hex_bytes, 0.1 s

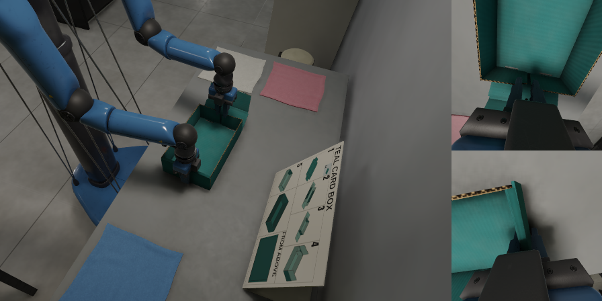R -77 913 560, 0 100 0, -39 0 -92, 21. L 40 853 821, 2 100 0, -92 2 40, 20. Base. Camera 934, 5 80 60, 100 -6 0

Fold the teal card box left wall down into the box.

80C80A801800800800FFF800800800800800800C84800800800
